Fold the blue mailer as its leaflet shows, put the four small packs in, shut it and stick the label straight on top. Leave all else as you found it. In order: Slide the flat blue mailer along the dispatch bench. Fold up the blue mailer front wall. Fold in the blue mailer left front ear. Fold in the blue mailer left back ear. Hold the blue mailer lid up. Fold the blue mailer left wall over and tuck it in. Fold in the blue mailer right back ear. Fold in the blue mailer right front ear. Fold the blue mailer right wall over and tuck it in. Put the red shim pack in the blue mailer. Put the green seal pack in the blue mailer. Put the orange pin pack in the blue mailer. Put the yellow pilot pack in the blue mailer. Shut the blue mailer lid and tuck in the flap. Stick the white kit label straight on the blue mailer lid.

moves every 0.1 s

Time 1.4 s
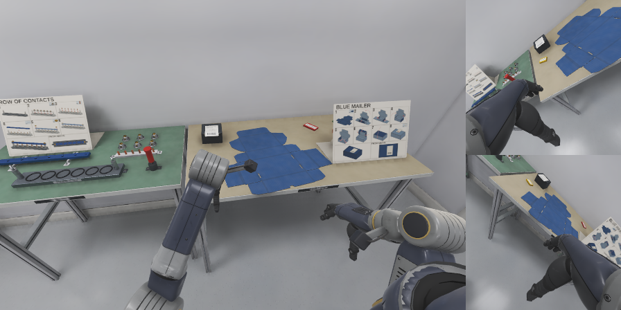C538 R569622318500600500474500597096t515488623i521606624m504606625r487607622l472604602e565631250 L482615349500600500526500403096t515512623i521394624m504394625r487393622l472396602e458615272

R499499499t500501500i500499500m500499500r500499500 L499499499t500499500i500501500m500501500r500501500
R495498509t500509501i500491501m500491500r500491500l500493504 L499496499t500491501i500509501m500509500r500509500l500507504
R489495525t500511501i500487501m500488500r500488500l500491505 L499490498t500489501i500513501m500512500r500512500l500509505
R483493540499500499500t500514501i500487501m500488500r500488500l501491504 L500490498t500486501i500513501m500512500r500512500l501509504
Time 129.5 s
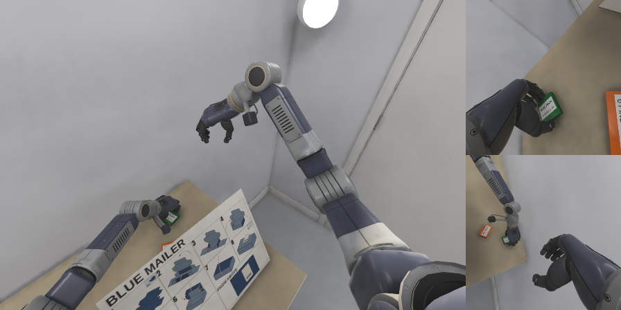C538 R484580373496597525400495503045t515517625i521577625m504577625r488577622l473580609e553581322 L430675368481597515444502417049t515485624i520420625m504421625r488428622l473426609e409612265

L497457495501500499500t500481497i500512499e485493495
L488446486t500482497m500509498e478493488
L478446476500499498500t500483498e477495481
L471449469499499497500i500511499m500508499e477495478
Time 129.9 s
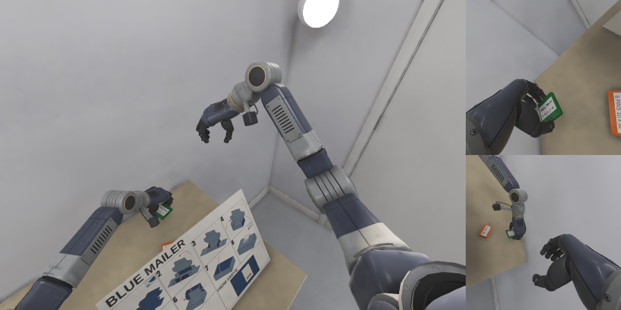C538 R484580373496597525400495503045t515517625i521577625m504577625r488577622l473580609e554581322 L425655362482597516445504417050t515486624i521421626m504421625r488428622l473426609e401611258

L468452466498500497500
L467455465497501497500
L466457465496501497500
L465457464496501497500t501483497i500509498
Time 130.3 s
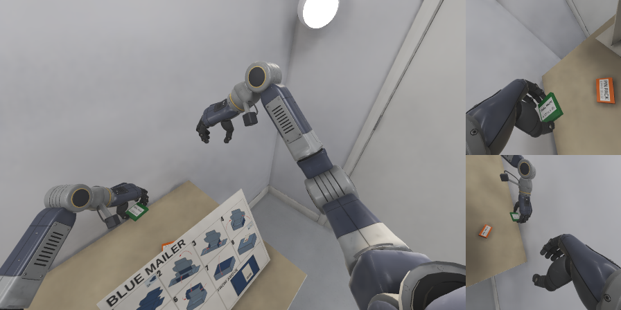C538 R484580373496597525400496503045t515517625i521577625m504577625r488577622l473580609e554581322 L411635348487598513444504417050t514486625i521421626m504421626r488428622l473426609e392608248

L465457463496501497500e479485483
L465457462496501497500e479482483
L465458462496501497500t501482497i500510499e481481485
L465458463496501496500t502479497i500511499m500508498e482479486
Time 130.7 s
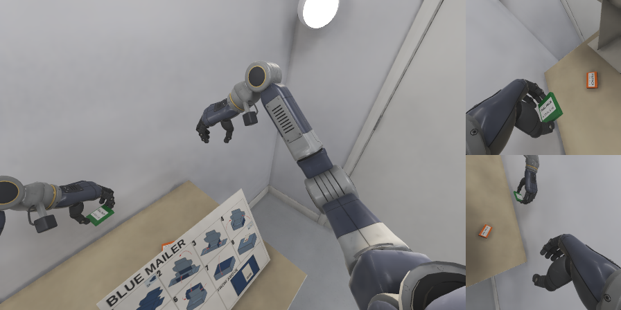C538 R484580373496597525400496503045t515517625i521577625m504577625r488577622l473580609e554581322 L398619334491599509444502418050t514486624i521421625m504421626r488428622l473426609e384602239

L465458463496501496500i500512499
L465458463496501497500m500509498
L466458463496501497500
L467458464497500497500i499512498
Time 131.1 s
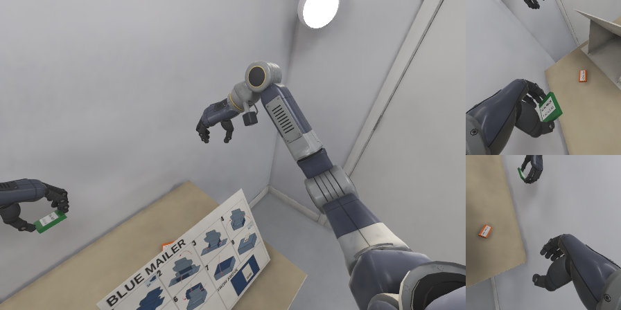C538 R484580373497597525400496503045t515517625i521577625m504577625r488577622l473580609e554581322 L381599316496600504443501418048t515485624i522420626m504424625r488428622l473426609e377592233

L469460467497500497500t501481497m500505499e486470489
L475466473497501498500t501483497i499512498e486466486
L482474479498501499500m501504499e489469485
L491486488499500499500t501484498i499511499e494481490
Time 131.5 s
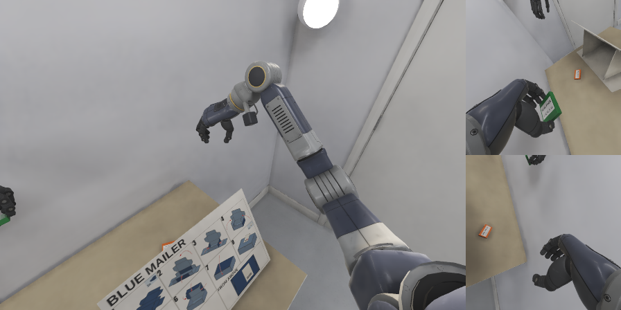C538 R484580373497597525400496503045t515517625i521577625m504577625r488577622l473580609e554581322 L369585304500600501442500419049t515486624i521420626m504424625r488428622l473426609e372579227

L498495496
hold
Lt501485498
hold
